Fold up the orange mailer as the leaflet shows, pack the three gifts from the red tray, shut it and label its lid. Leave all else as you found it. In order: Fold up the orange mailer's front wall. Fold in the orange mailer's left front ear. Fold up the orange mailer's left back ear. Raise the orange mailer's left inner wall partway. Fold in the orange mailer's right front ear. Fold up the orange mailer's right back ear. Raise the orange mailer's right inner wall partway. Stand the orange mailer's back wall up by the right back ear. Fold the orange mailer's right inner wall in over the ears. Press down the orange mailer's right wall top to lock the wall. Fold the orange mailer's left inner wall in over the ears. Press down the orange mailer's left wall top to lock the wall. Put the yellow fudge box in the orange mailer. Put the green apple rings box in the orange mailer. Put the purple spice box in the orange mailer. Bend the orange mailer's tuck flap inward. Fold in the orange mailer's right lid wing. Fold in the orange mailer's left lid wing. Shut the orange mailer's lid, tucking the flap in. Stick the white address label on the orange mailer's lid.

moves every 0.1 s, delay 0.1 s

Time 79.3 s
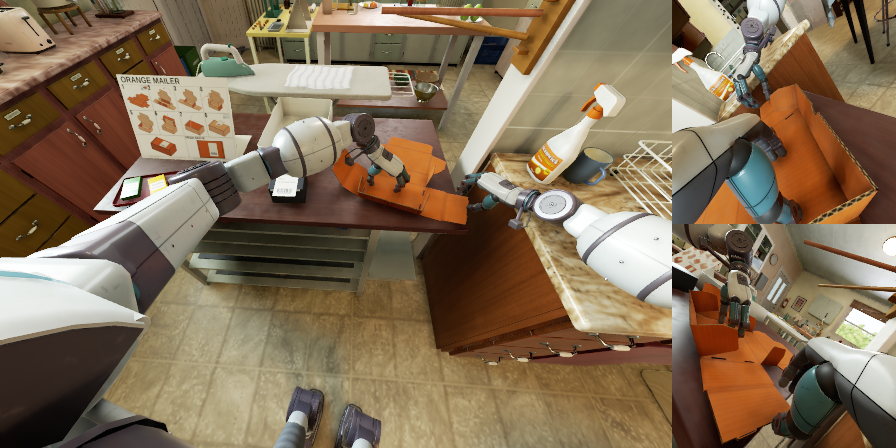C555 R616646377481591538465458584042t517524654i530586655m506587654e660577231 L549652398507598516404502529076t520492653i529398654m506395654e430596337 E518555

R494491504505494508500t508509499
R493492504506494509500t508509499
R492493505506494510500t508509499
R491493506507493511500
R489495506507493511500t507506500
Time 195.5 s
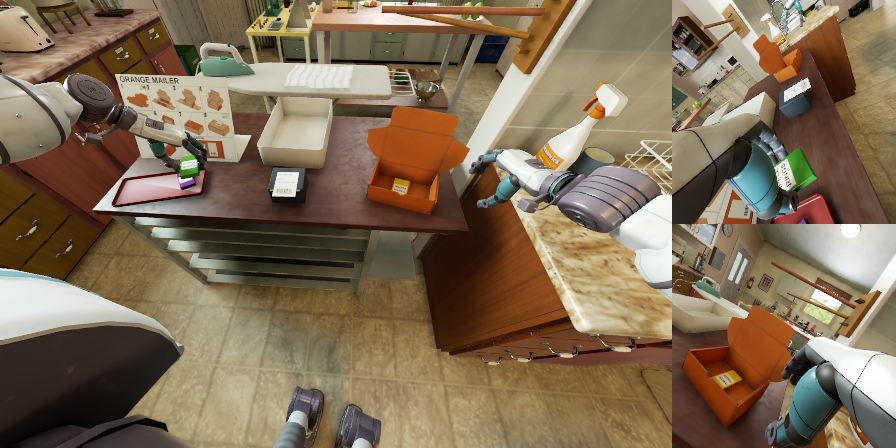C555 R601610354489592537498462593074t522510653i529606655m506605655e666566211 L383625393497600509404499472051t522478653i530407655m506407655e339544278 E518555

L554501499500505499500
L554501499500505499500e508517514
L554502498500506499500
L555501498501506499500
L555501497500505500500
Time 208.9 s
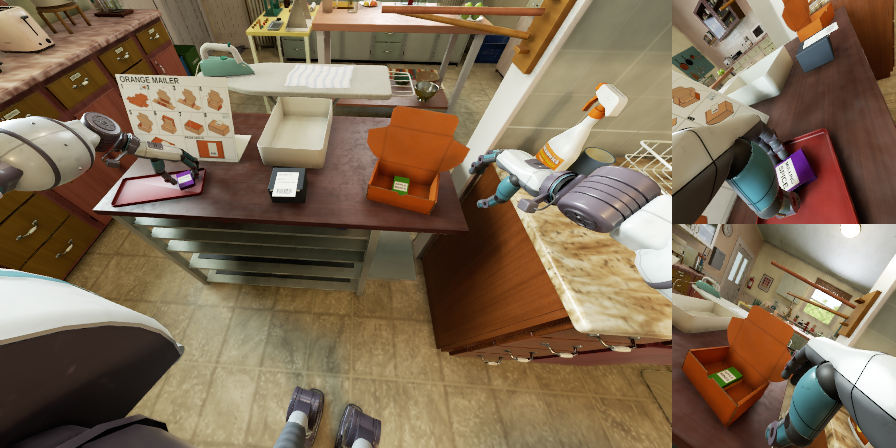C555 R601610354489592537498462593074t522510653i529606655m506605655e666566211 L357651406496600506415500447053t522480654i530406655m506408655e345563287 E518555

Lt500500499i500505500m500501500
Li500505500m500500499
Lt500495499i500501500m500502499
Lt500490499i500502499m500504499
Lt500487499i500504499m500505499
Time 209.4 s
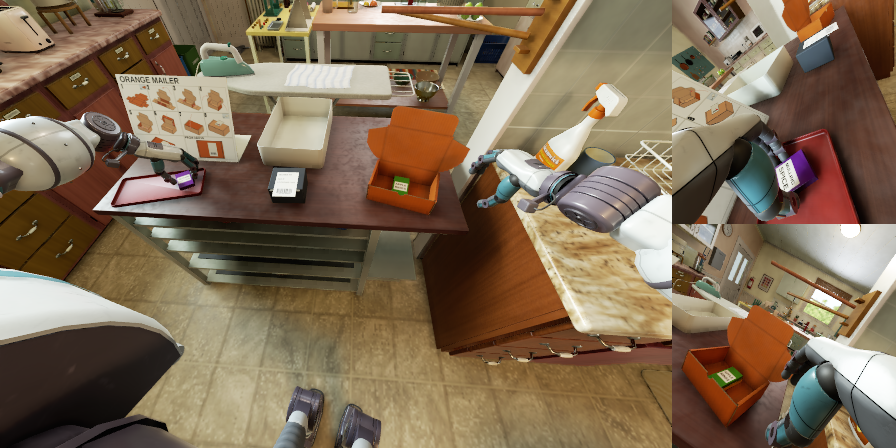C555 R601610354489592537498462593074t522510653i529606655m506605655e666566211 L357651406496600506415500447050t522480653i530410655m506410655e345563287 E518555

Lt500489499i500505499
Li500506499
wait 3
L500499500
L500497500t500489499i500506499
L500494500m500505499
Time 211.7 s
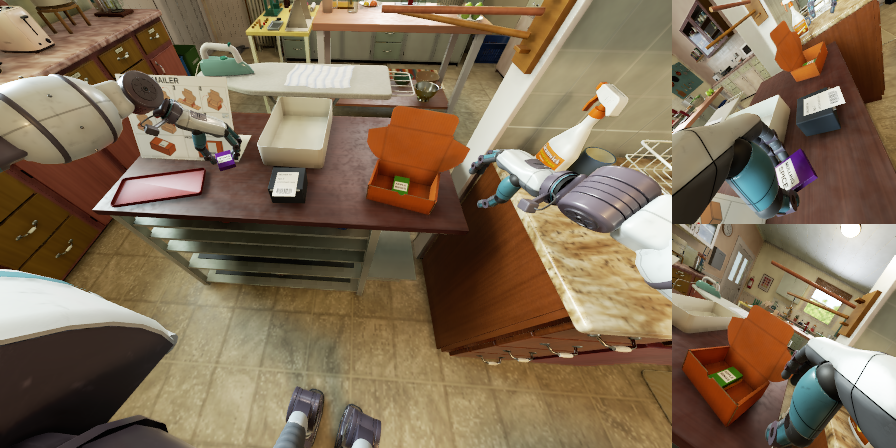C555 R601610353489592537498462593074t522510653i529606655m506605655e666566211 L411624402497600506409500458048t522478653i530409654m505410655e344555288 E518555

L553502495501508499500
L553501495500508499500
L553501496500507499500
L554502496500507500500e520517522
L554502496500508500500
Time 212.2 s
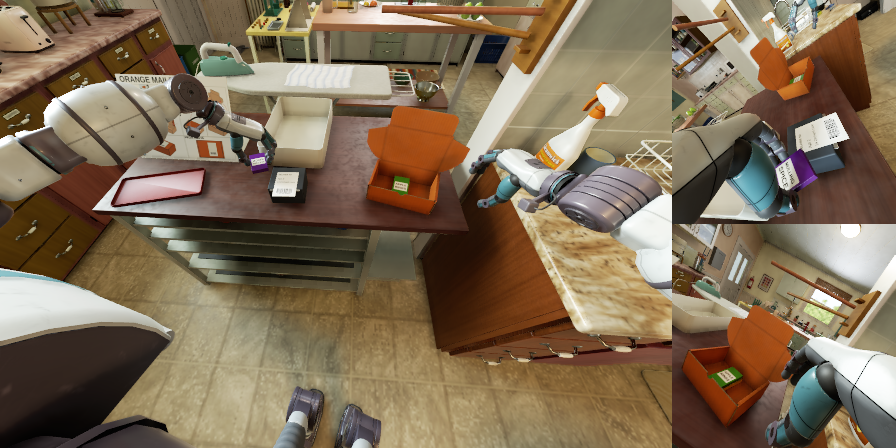C555 R601610353489592537498462593074t522510653i529606655m506605655e666565211 L440625400498600507404501471048t522478653i530409654m505410655e352566297 E518555

L553501495501508500500
L553502494501508500500
L553501495500508499500
L553502495500508499500e529515523
L553501496501508500500
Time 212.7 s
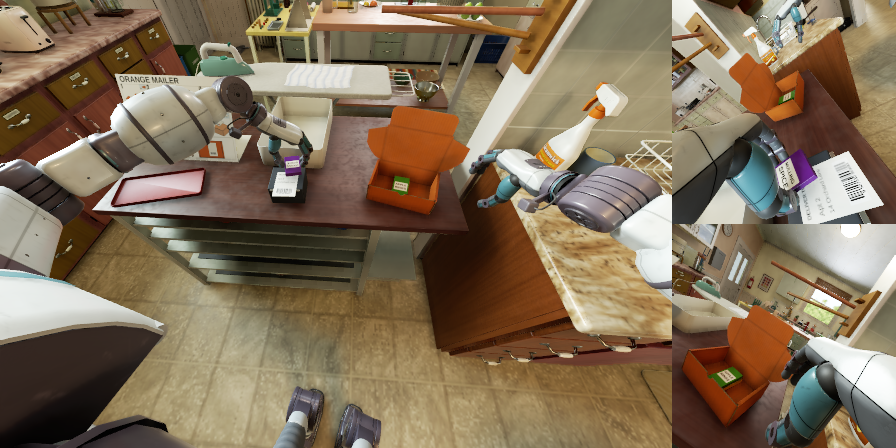C555 R601610353489592537498462593074t522510653i529606655m506605655e666566211 L469626398500600508401501486048t522478653i530409654m505410655e366577310 E518555

L553501495501507500500
L553502495500507500500
L553502495500508500500
L553501496501508499500e537510522
L553502495501508500500e538508521
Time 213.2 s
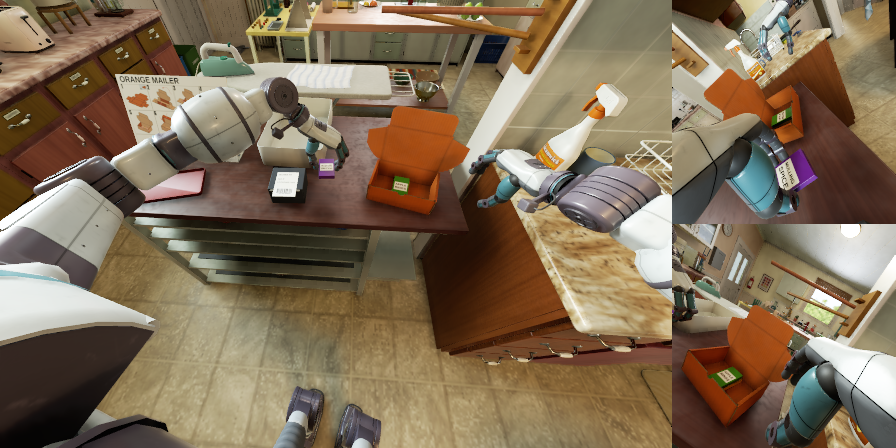C555 R601610354489592537498462593074t522510653i529606655m506605655e666566211 L498627395501600509400500501048t522478653i530409654m505410655e384584322 E518555

L553501495501508500500e540507520
L554501495500507499500
L553502495500507500500
L553502495501508500500
L553501495501508500500
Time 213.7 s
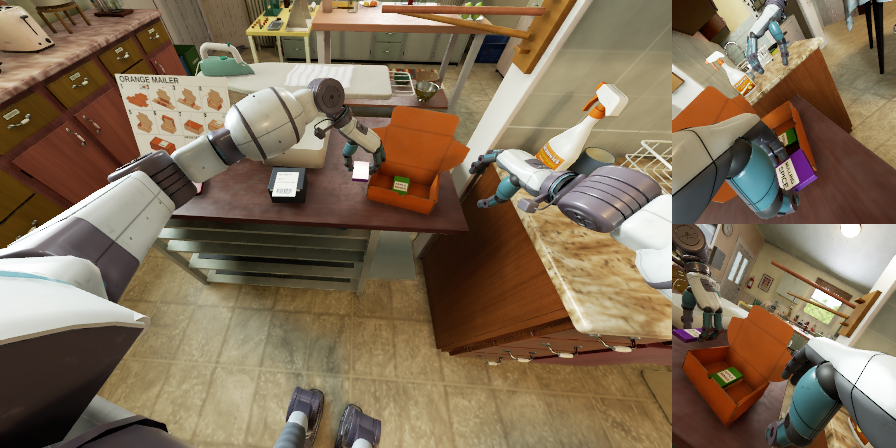C555 R601610353489592537498462593074t522510653i529606655m506605655e666566211 L527628393502600509401500515048t522478653i530409654m505410655e407588333 E518555

L553501495501508500500m501506498e546500513
L553501495501507499500e547498512
L552502495501507499500e548499510
L549502495501507500500
L531500497501505500500
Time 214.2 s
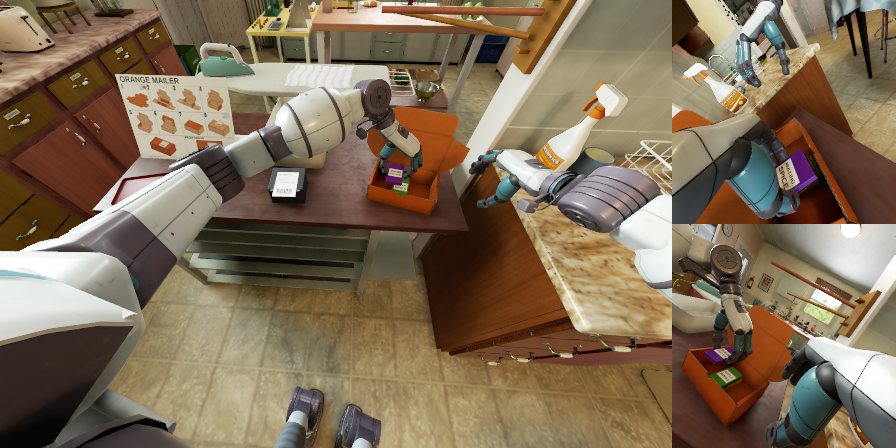C555 R601610354489592537498462593074t522510653i529606655m506605655e666566211 L556629391503599510404500530048t522478653i530410654m506410654e433589340 E518555

hold
hold
hold
hold
hold
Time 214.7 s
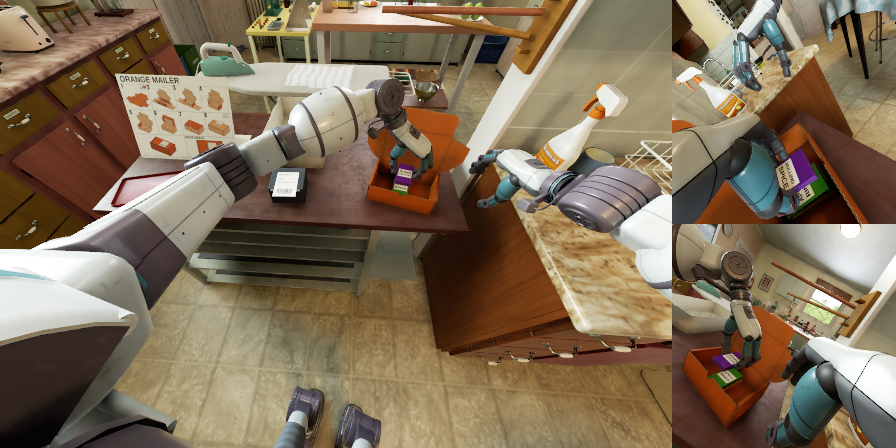C555 R601610354489592537498462593074t522510653i529606655m506605655e667566211 L561629390504599510405500532048t522479653i530410654m506410654e441589341 E518555

L502501500
hold
hold
hold
L501505506
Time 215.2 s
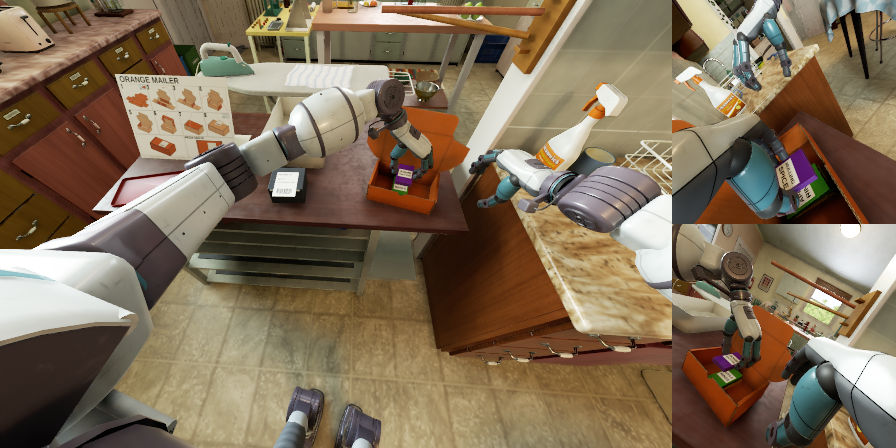C555 R601610354489592537498462593074t522510653i529606655m506605655e666566211 L561629390504599510405500532048t522479653i530410654m506410654e441589341 E518555

L503512510499500500500
L503519509
L502522505
L500522502
L500520500
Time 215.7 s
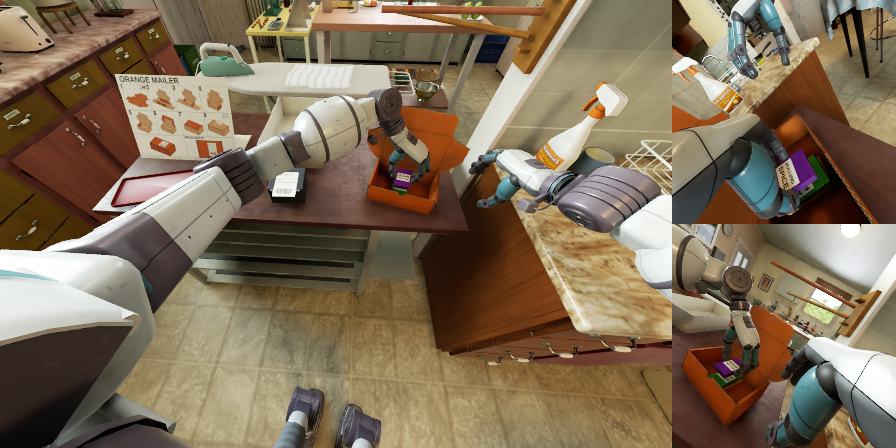C555 R601610353489592537498462593074t522510653i529606655m506605655e666566211 L562638394504600509405501532048t522479653i530410654m506410654e444591340 E518555

L500516499
L500511500
L500505501t501489499
hold
hold
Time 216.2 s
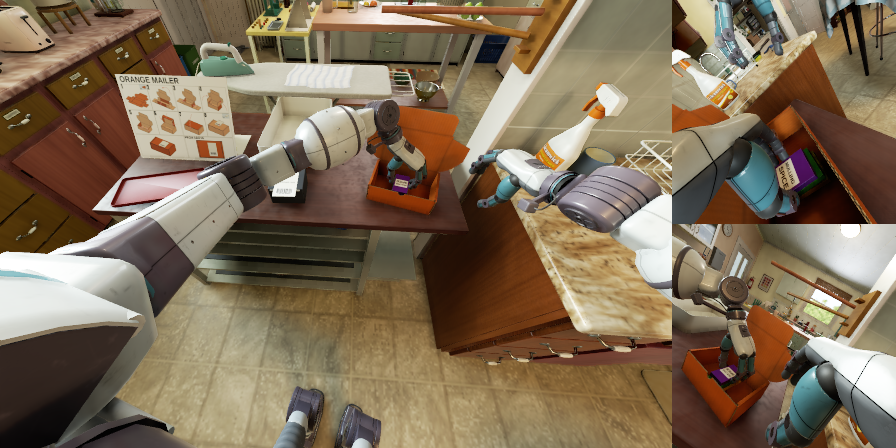C555 R601610354489592537498462593074t522510653i529606655m506605655e666566211 L562644394504600509405501532048t522479654i530410654m506410654e445594338 E518555

hold
hold
hold
L499499500
hold
hold
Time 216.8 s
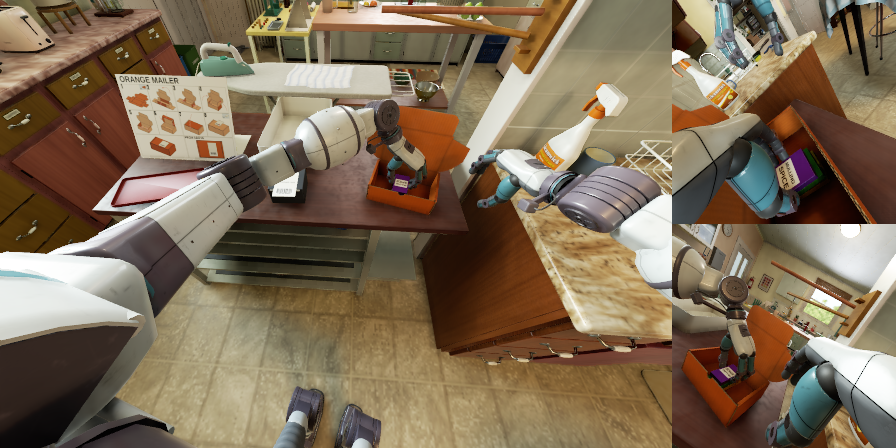C555 R601610354489592537498462593074t522510653i529606655m506605655e666566211 L562644394504599509405500532048t522479654i530410654m506410654e445594338 E518555

hold
Lt500494499i500503499m500503499
Lt499500500i500501500m500501500
Lt500501500i500499500m500499500
hold
Lt501500500i500498500m500499500
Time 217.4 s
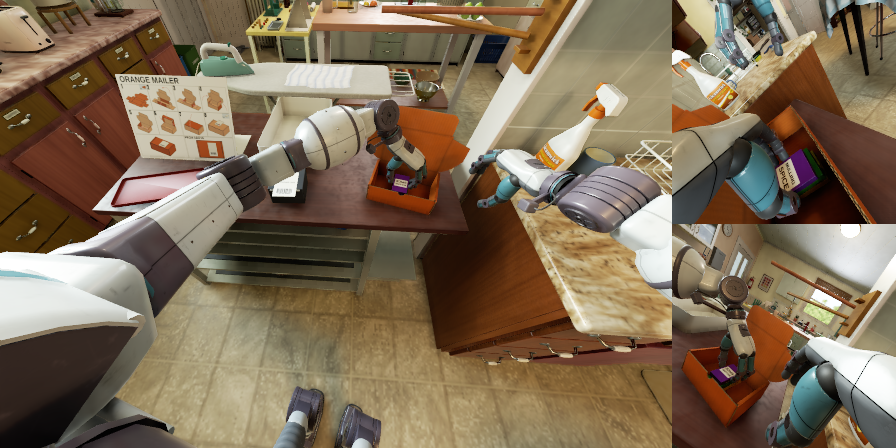C555 R601610354489592537498462593074t522510653i529606655m506605655e666566211 L562644394504599509405500532051t522481654i530409654m506409654e445594338 E518555

Lt500501500m500499500
Lt500504500i500496500m500495500
Lm500496500
Lt500501500i500497500m500496500
Lt499498500
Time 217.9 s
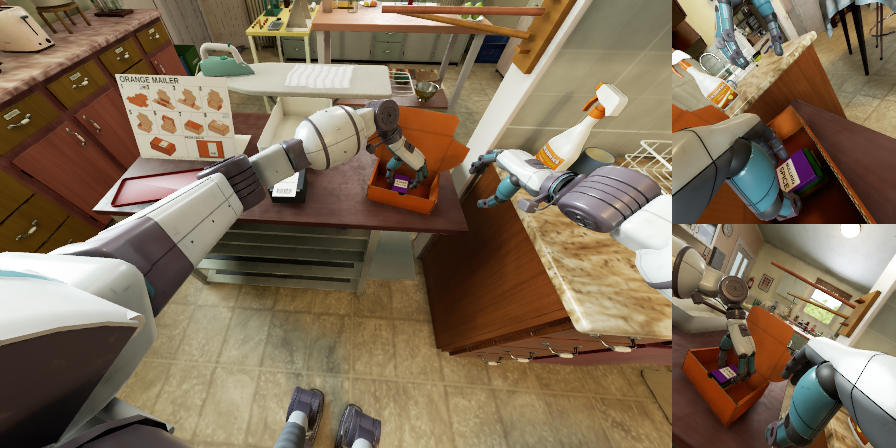C555 R601610354489592537498462593074t522510653i529606655m506605655e666566211 L562644394504599509405501532059t522484654i530404654m506404654e445594338 E518555

Li500499500
L500499500
L500498500
L500496500
L501492500
L501487500501500501500e499491505
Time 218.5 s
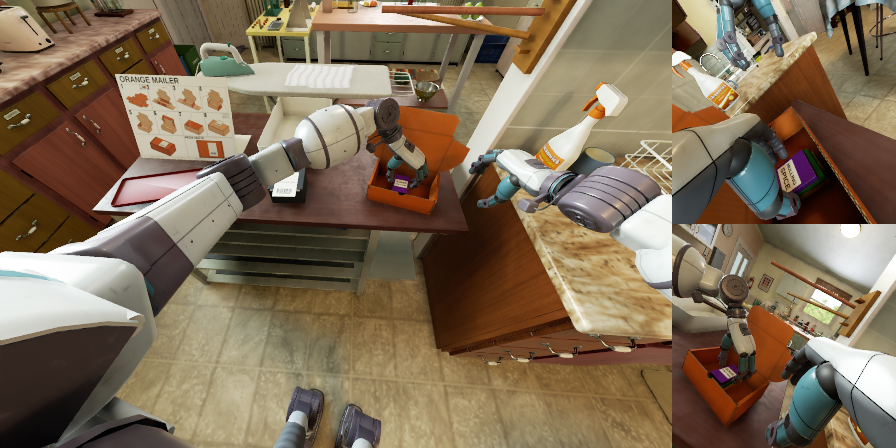C555 R601610354489592537498462593074t522510653i529606655m506605655e666566211 L562643394504599509405500532058t521482654i530403654m506403655e445594338 E518555

L502478500e498487507
L501468499e498486507
L501471500e499488505
L500486500
hold
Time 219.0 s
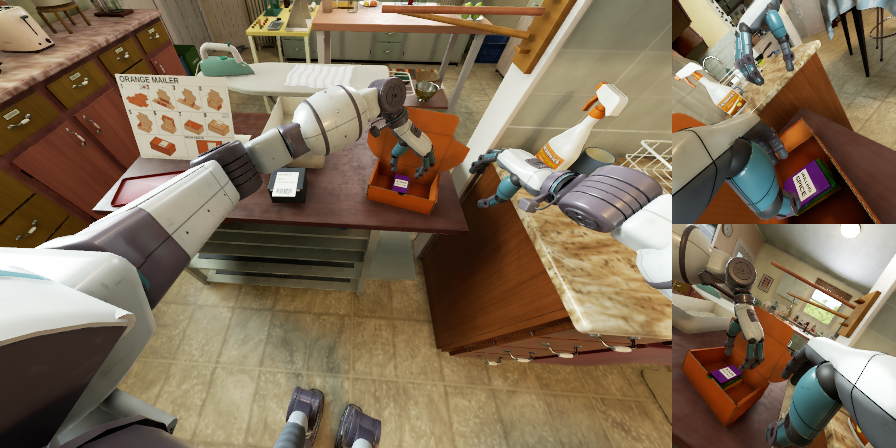C555 R601609354489592537498462593074t522510653i529606655m506605655e666565211 L563630394503599511405499532058t521482654i530403654m506403655e444588342 E518555

hold
hold
hold
Re498507499
Re497514498
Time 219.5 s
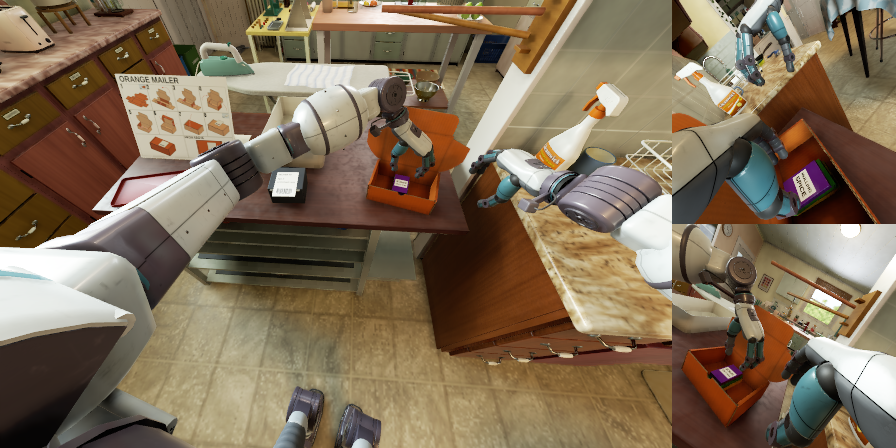C555 R601610353489592537498462593074t522510653i529606655m506605655e666566211 L563630393503599510405499532058t521482654i530403654m506403655e444588342 E518555

Re496517498
Re495518498
Re494518498
R499501500e494518498
R499501500500501500500e494519499
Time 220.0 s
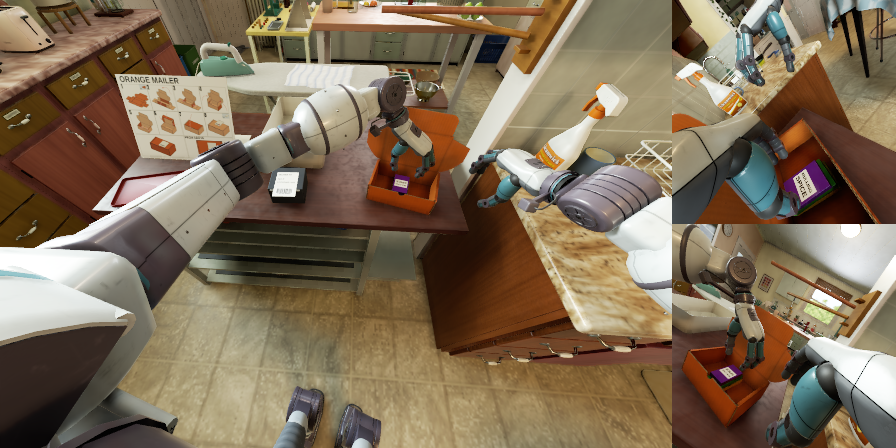C555 R601610354489592537498462593074t522510653i529606655m506605655e664574210 L563630394503599510405499532058t521482654i530403654m506403655e444588342 E518555

Re494520499
Re493521498
R501500500e494516498
Re497507499
hold
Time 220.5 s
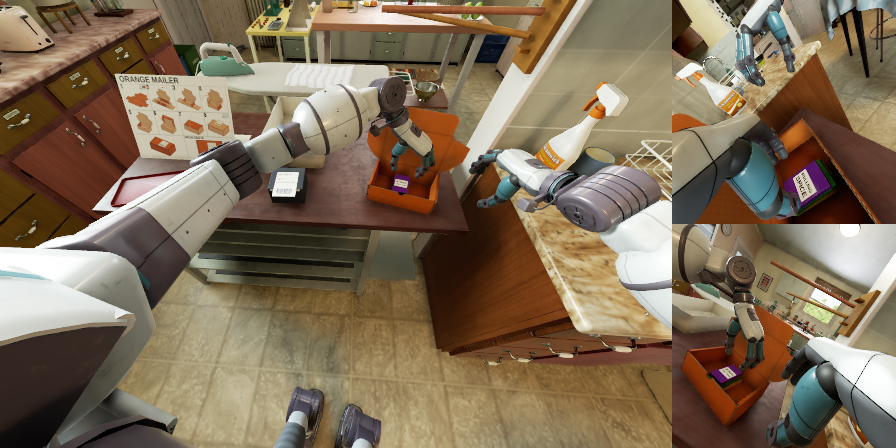C555 R601610353489592537499462593074t522510653i529606655m506605655e661584209 L563630393503599510405499532058t521482654i530403654m506403655e444588342 E518555

L500500500
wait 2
R481497512499501499500 L477500506499499500500t500497499i500502500m500502500
R462495525499502498500 L454500512498498500500t500494499i500505500m500505500
R452494531499502496500 L448504515497498500500t500495500m500505500
R452494531499502496500 L457508512497498500500t500496500i500505500m500505500
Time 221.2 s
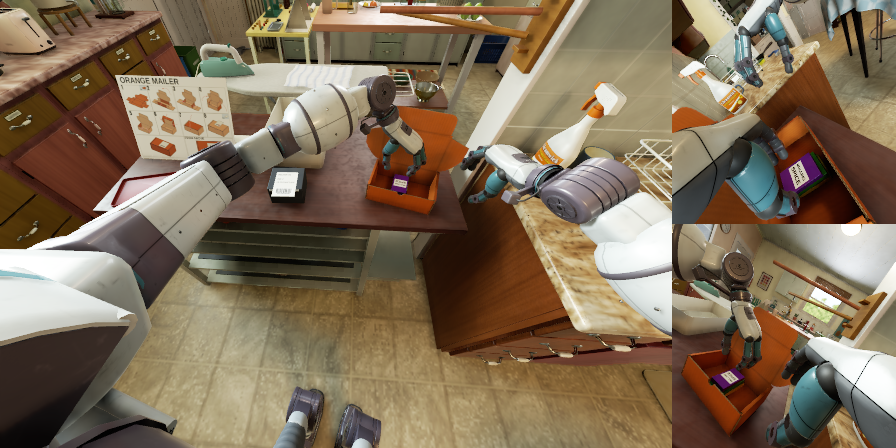C555 R593609359490593537500463593075t522510653i529606655m506605655e656590219 L553630396502600509405499531053t522479653i530406654m506405654e436588341 E518555

R454494530499503496500e472519557 L473511507t500497500i500504500m500505500
R457493528499503496500e471514556 L486513503t500496500i500504500m500505500
R462493526501503496500e471512549 L495513500i500504500m500505500e496501498
R467493523502504497500e472511539 L497511501t500496500i500504500m500505500
R477491519506506497500e477511527 L498506501t500496500i500504500m500505500
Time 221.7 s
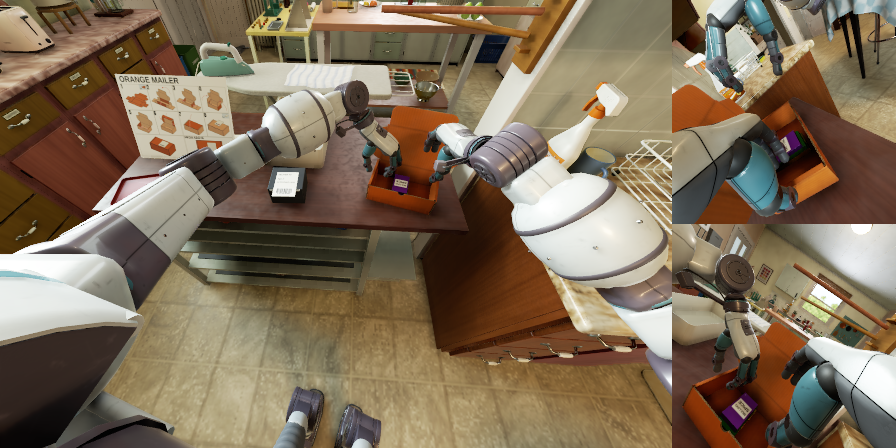C555 R572606373498594535501465594075t522510653i529606655m506605655e641600247 L540635399502600507404500529041t522473653i530412654m506413654e428590338 E518555

R488490514509509496500e481512516 L497504500t500496500i500504500m500505500
R499489510512510496500e485513507 L497502500t500496500i500504500m500505500
R505487508513511497500e488513502 L498500501t499496500i500504500m500505500
R506490507514511497500 L498504500t499495500i500504500m500505500
R506489508514511496500 L497506501t500495500i500504500m500505500
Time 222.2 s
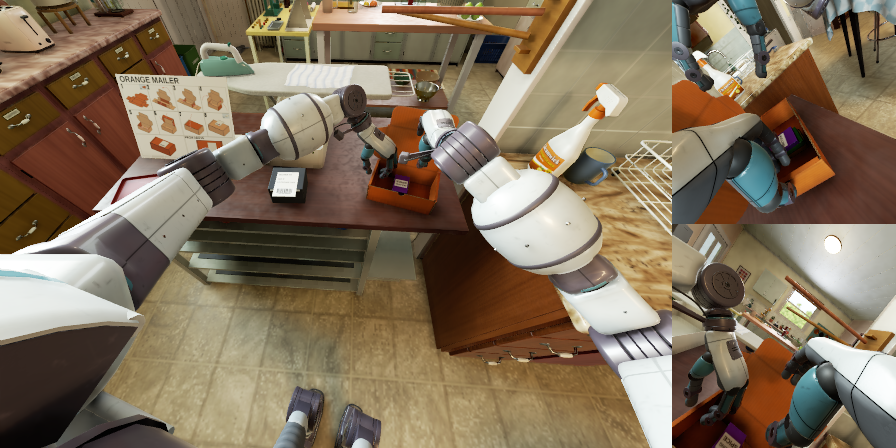C555 R566600382511586549514450585075t522510653i529606655m506605655e632607256 L538638400502600507404500529027t522467653i530419654m506422655e427591338 E518555

R506490508514512496500 L497509501t500495500i500504500m500505500
R506490509514512496500 L497510501t500495500i500505500m500505500
R506492511514510495500e487511504 L497509501t500495500i500505500m500505500
R505493515515507495500e489509503 L497505501t500495500i500505500m500505500
R506496520516504494500e490509502 L497503501t500495500i500505500m500500499
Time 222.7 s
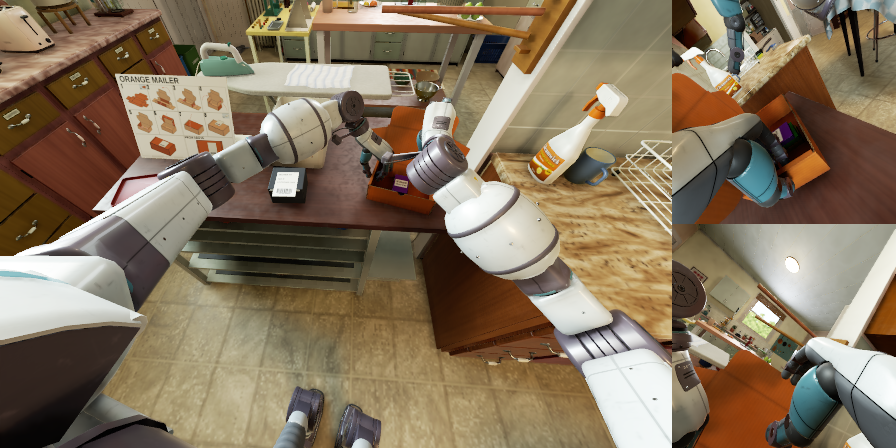C555 R570593388528570566526429565075t522510653i529606655m506605655e623614258 L537642400502600507404500529012t521459653i530426655m506429655e426592337 E518555

R505499524516502493500e490508502 L497503501t500501500i500505500
R505501527517501492500e491506503 L497503501t500501500i500505500
R504501526516500492500 L497502501t501489497i500506498m500505499
R502503517510499495500 Lt502476492i500511494m500508497
Lt504469488i499516492m500510496
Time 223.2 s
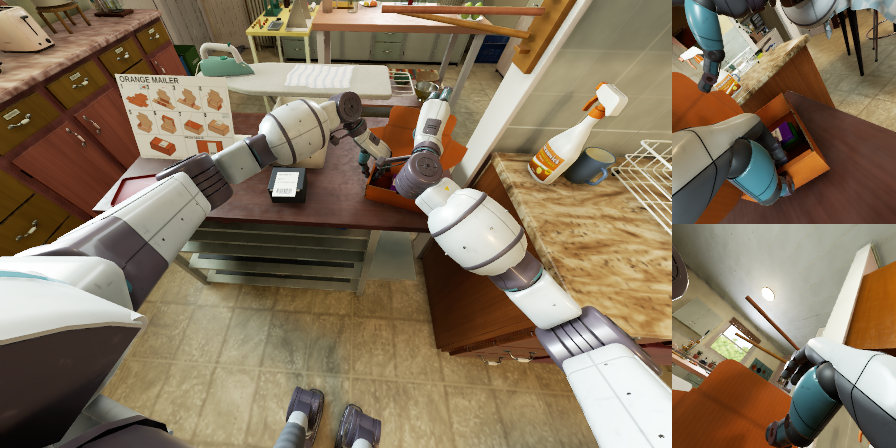C555 R573591401539544581519410540075t522510653i529606655m506605655e618618260 L535643400502600507404500529007t521458653i530432655m506430654e425593337 E518555

hold
Lt503472489m501510496
hold
Lt504472489
hold
R501500500
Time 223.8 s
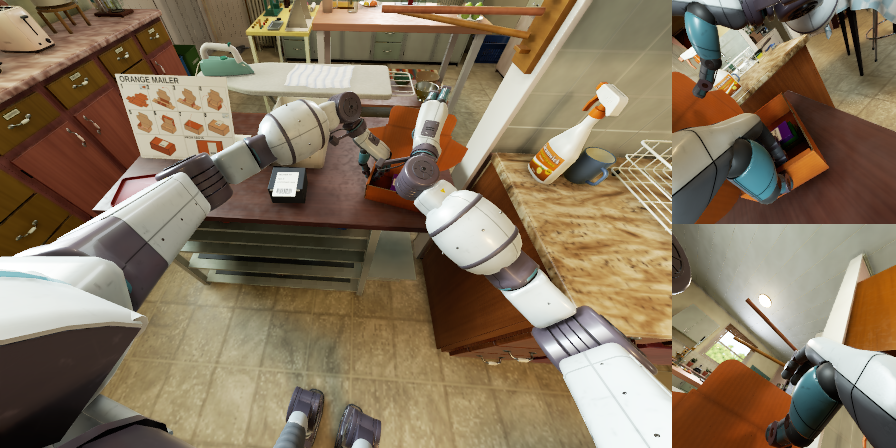C555 R573591403539541583517409537075t522510653i529606655m506605655e617618260 L535643400502600507404500529004t521455653i529431654m506430654e425593337 E518555

hold
R501500500
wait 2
R499504500 L500506500
R497508500 L500510500
R496512500 L500510501
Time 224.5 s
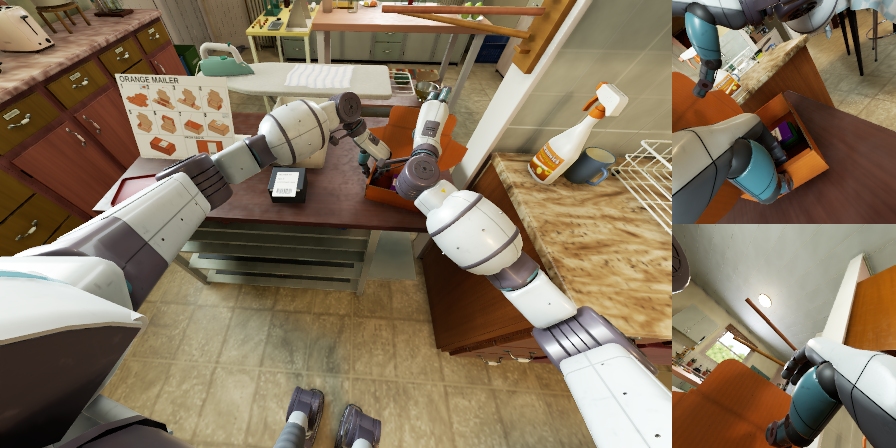C555 R574591403539541583517409537075t522510653i529606655m506605655e618618259 L535643400503600507404500529004t521455653i529432654m506430654e425593337 E518555

R496515500 L500510501
R496514498
R496511495500501500500e499503496
R496510493
R496511491i501497500
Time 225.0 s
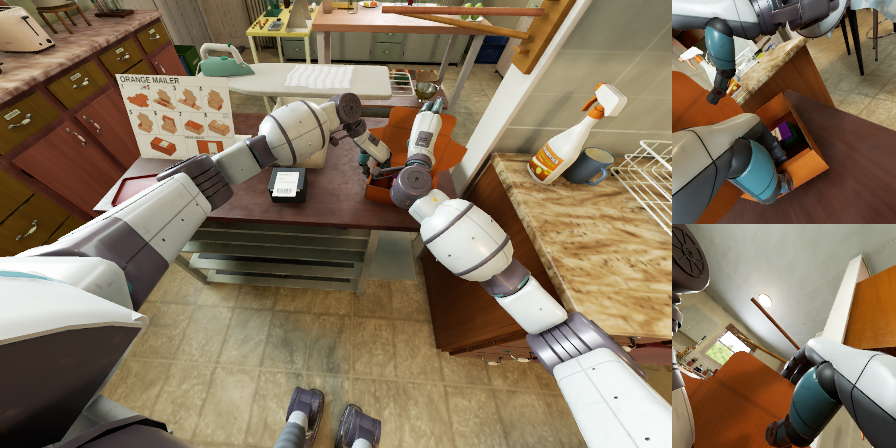C555 R571597401539540583517408536077t522510653i529608655m506607655e616621258 L535643401503600507404500529004t521455653i529432654m506430654e426593337 E518555

R496513490m499496499
R496515490i501493500m499493499
R496518490i500490500m500491499
R497522490i500487501m500489500
R497527492496500501500i500484501m500487500e502506490
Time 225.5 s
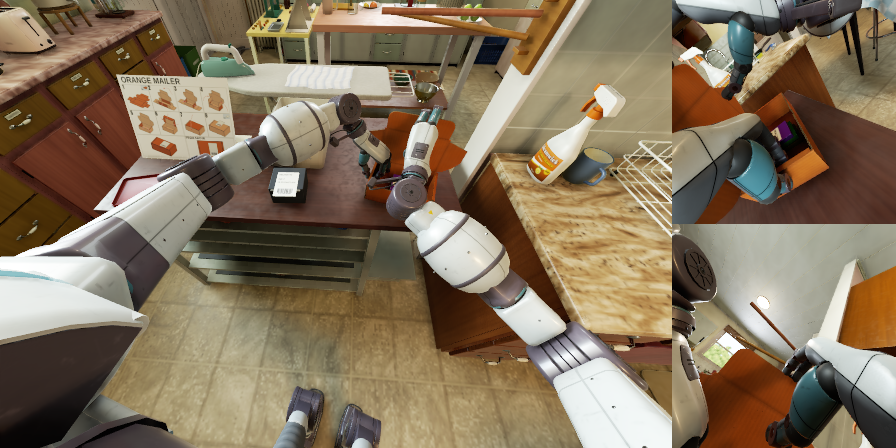C555 R569600395540538583517408534084t522510653i530615654m505614654e616624254 L536644401503600507404500529004t521455653i529432654m506430654e426593338 E518555

R498532495493500502500i500481501m500485500
R499529497491500504500i500483500m500486499
R499523497489500505500
R499521500488500506500m501497500
R501519504488500506500i501498500m501501500e500498503
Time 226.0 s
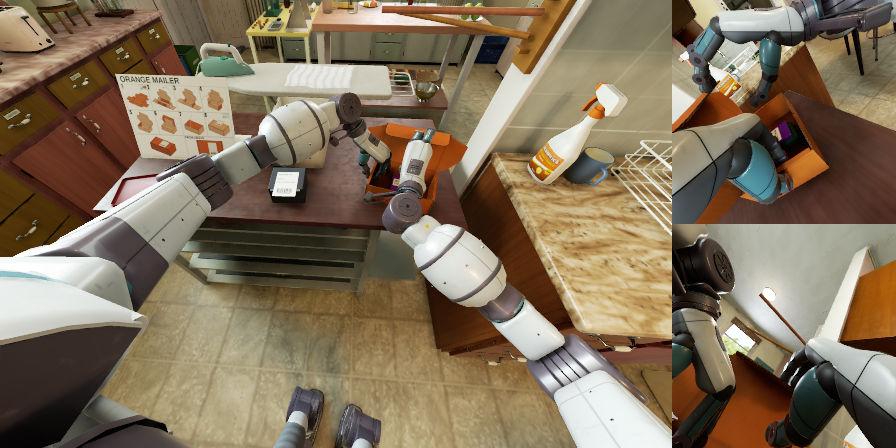C555 R567612389538548579521412544068t522510653i530598654m505598654e615627249 L535643401503600507404500529004t521455653i529432654m506430654e426593337 E518555

R501513505492500504500i501501500m501503500
R501505504497500501500i500502500m500505500
R500495501504500498500i500502501m500506501
R499486498508500495500i500502501
R499490498506500496500i500502500
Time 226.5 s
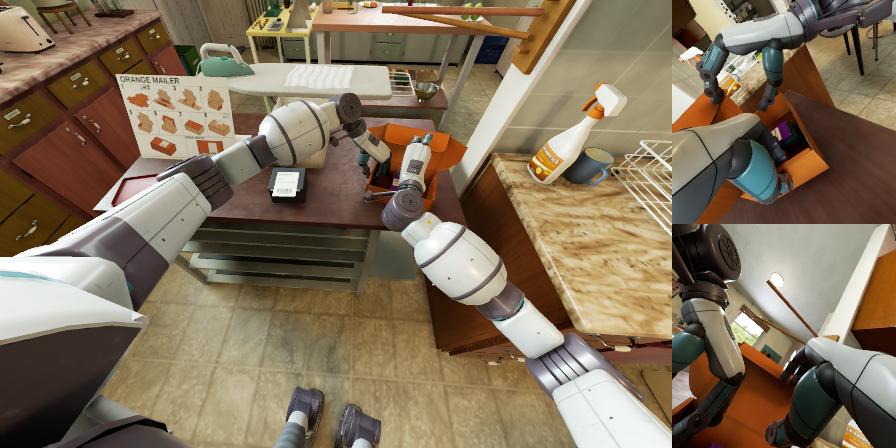C555 R567616389536556575524417550071t522510653i530601655m506603654e615627249 L535643401503600507404500529004t521455653i529432654m506430654e426593337 E518555

R500497501503500499500i500502500
Ri500502500
hold
Ri500501500
hold
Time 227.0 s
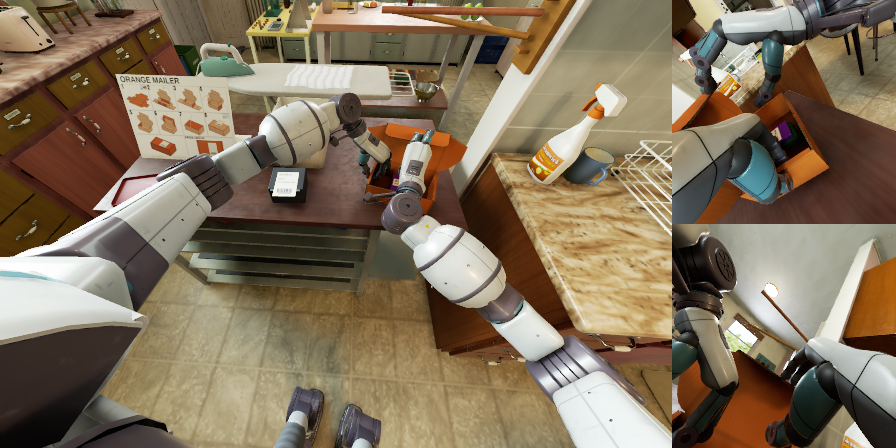C555 R567613389537550578522413545074t522510653i530605655m506605655e615628248 L535643401503600507404500529004t521455653i529432654m506430654e426593337 E518555

R502502494498499501500t500503500i500501500m500497500
R506502477495496504500t500506500m500495500e520495480
R514502465493494508500i500501500m499500500e532490468
R525502467492494510500t499505500e537485464
R535503476492493510500t500504500m500501500e540478464
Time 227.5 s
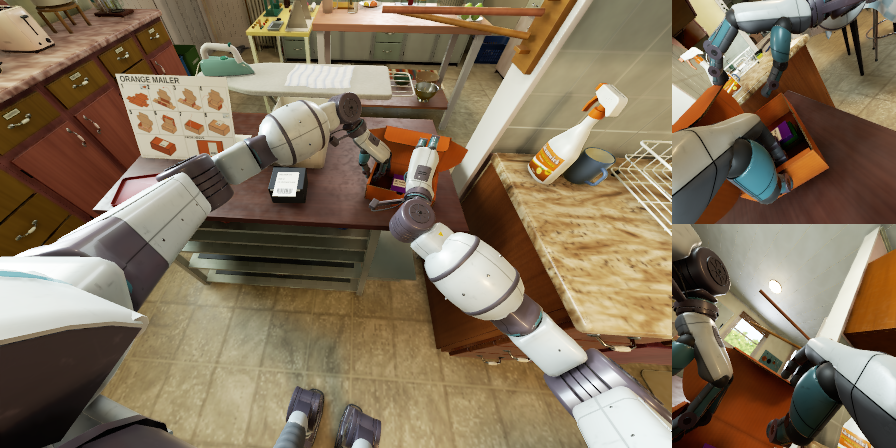C555 R568613382532554577523416549070t522514653i530606655m506603655e623626240 L536643401503600507404501529004t521455653i529431654m506430654e426593337 E518555

R545502486493492511500t500504500i500501500e544470465
R551502493493492511500t500499500m500499500e544464466
R553502497493492511500t500507499i500494499m500496499e540460469
R552501502493492511500t500501500i500499500m500498500e535459474
R550501510494493511500t500501500i500497500m500495500e529461483
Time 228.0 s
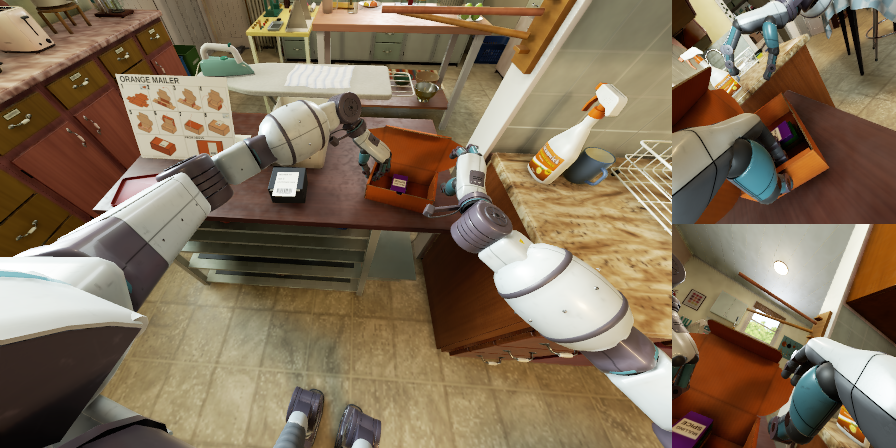C555 R591614371508569572530430565064t522519653i530605655m506603654e645609222 L535643401503600507404500529004t521455653i529432654m506430654e426593337 E518555

R546500519494493510500i500495500m500495500
R541498529495494509500i500495500m500495500
R535498536497496507500i500495500
R526500542498498505500t500503500
R517501547499500503500t501514498i500491499m500496499e493496536
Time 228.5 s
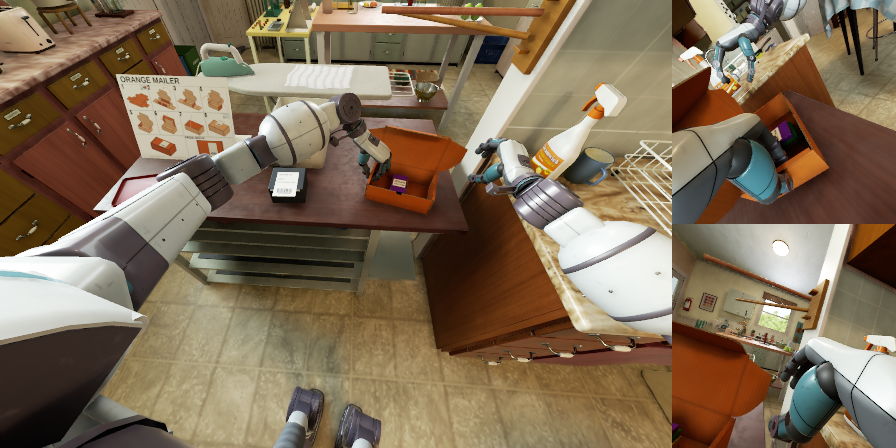C555 R613613382487575565533442574057t522520653i530599655m506596654e655593222 L535643401503600507404500529004t521455653i529432654m506430654e426593337 E518555

R509502550501502501500t500499500i500498500m500499500e486504542
R504502544501504500500m500501500e483509537
R500503525
hold
Rt500499500
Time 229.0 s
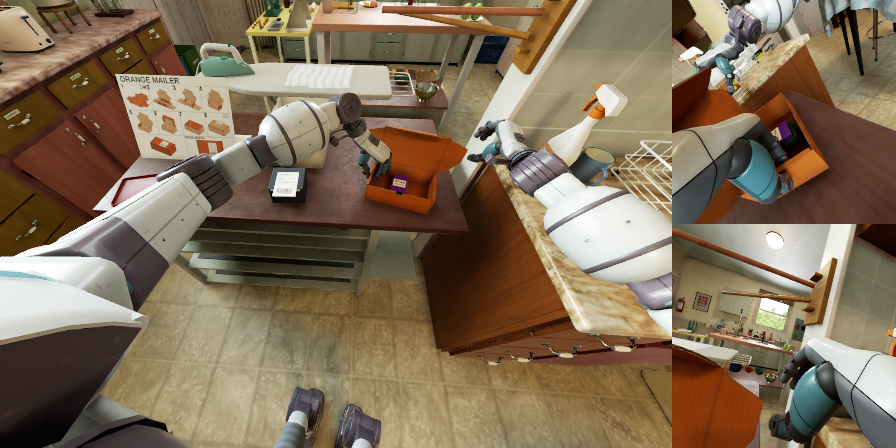C555 R618613402486575565537443573054t522521653i530595655m506595654e650594239 L536643401503600507404500529004t521455653i529432654m506430654e426593337 E518555

hold
hold
R499503503
R499503503
R499504503
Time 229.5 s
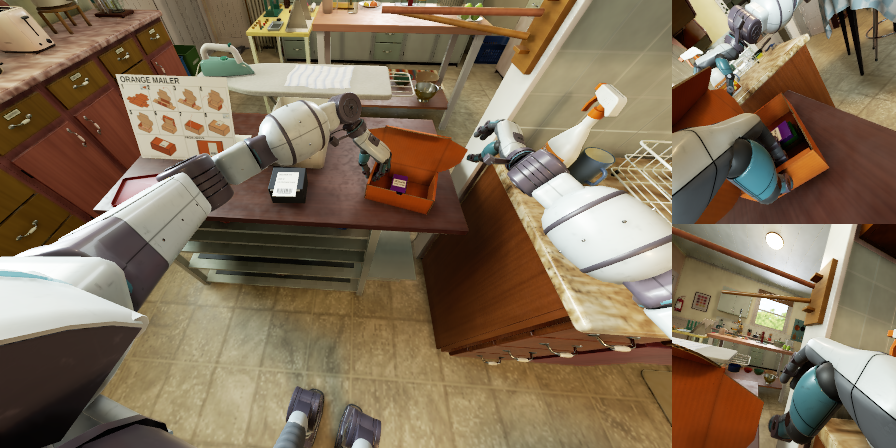C555 R618613403486575565538443573055t521520653i530595655m506596654e649594239 L535643401503600507404500529004t521455653i529431654m506430654e426593337 E518555

hold
hold
hold
R492501502 L500512501
R483501501500499501500 L500514501
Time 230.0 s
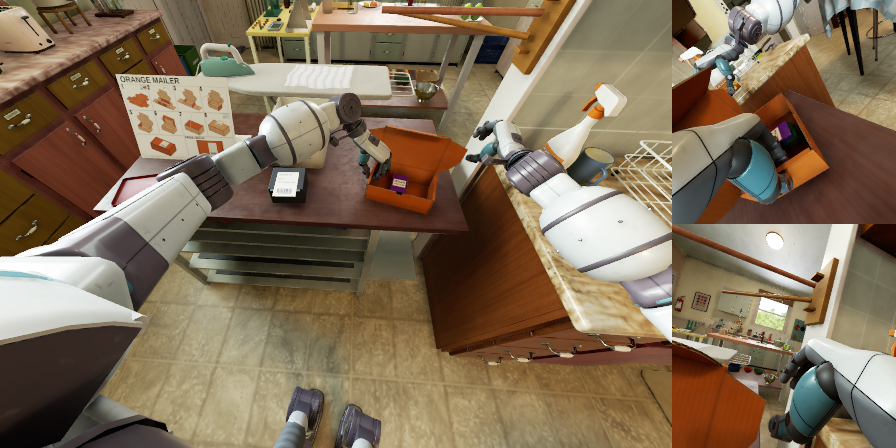C555 R618614403486575565538443573055t521520653i530595655m506596654e649595240 L535643401503600507404500529004t521455653i529432654m506430654e426593337 E518555

R480502499499497504500
R483503497497495506500
R484504496495494510500
R485505496494493513500t506498501 L501514500
R487506497492492514500t507498501
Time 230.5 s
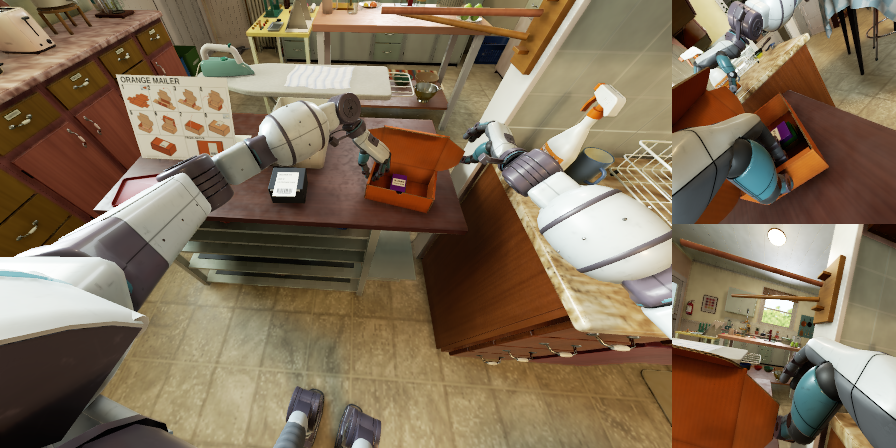C555 R609614401476575561537449577054t516522652i530596655m506596654e650593240 L535643401503600508404500529004t521455653i529432654m506431654e426593337 E518555

R490505499490493514500t507499501
R492504500489494514500t506500501
R494503499489495513500e510466510
R497501500493497508500
Rt503498500
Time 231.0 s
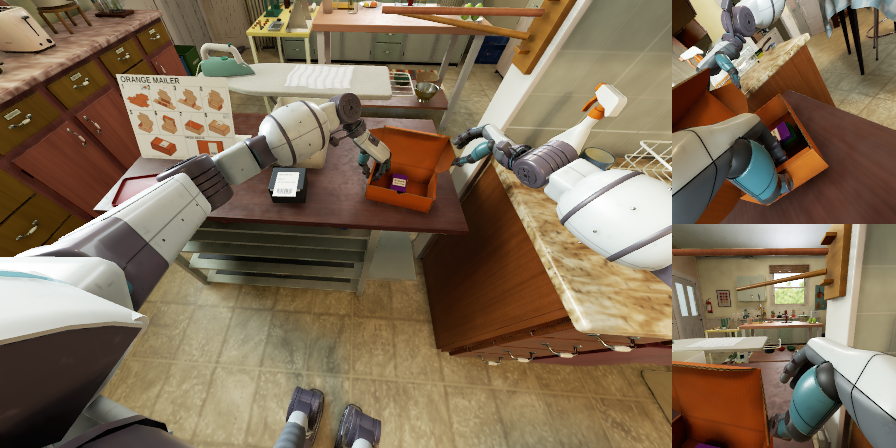C555 R602616398450575544537473589054t522521654i530596655m506596654e655578243 L535643401503600507404500529003t521455653i529432654m506431654e426593337 E518555

R500502501
Rt502498500
R499502502499499501500
R496503506498497504500t501498500
R492504509496495508500t501497500
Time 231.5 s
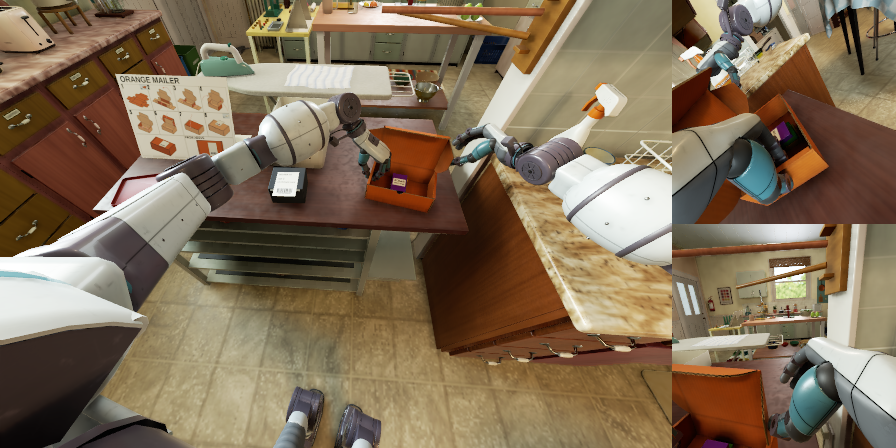C555 R601616398447575541536476590054t523521654i530596655m506596654e656575244 L535643401503600508404500529003t521455653i529432654m506431654e426593337 E518555

R489506508494494511500t501498500
R488506505492495513500t501499500
R487506504492496513500t501499500
R485505505494497512500
R483505508495499509500t501500500
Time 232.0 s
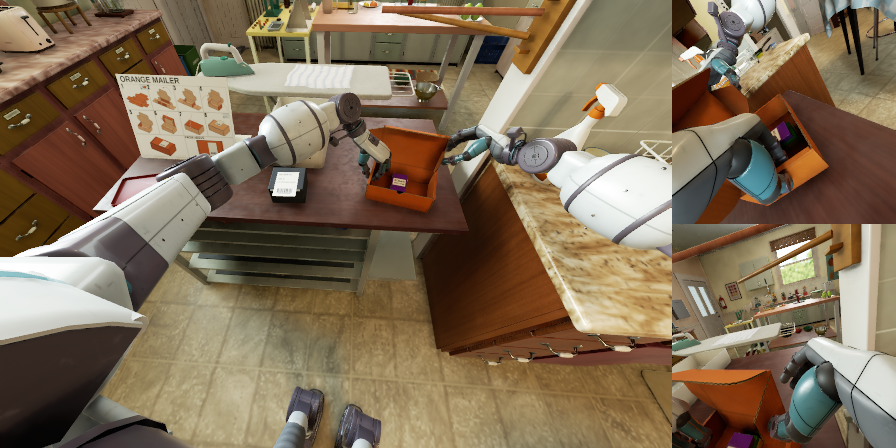C555 R595617399430566528530492595056t522519653i530596655m506596654e654572251 L535643401503600508404500529003t521455653i529432654m506431654e426593337 E518555

R483505510496500506500
R489503508
Rt501500500
R501502502500501501500
hold
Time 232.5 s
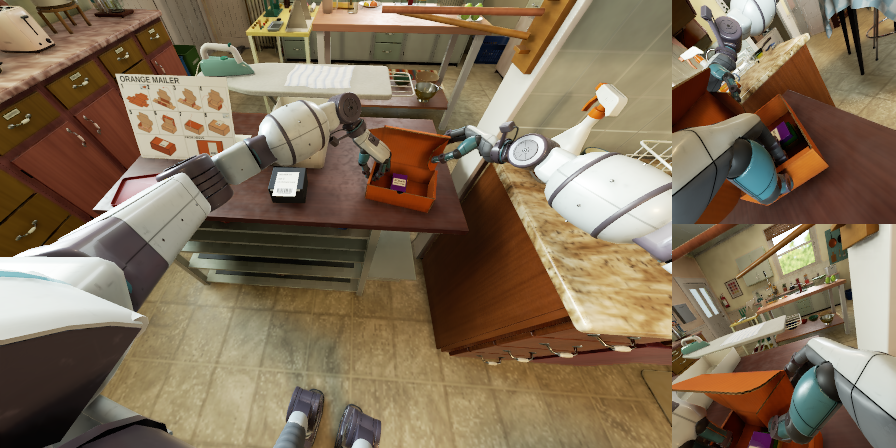C555 R588618402424560523529500596056t522520653i530596655m506596654e651575255 L535643401503600508404500529003t521455653i529432654m506431654e426593337 E518555

R500502502
R499502502t500499500i500497500m500497500
R498501502t500499500i500495500m500495500
R497501501t501500500i500495500
R496501501t501500500i500495500m500495500
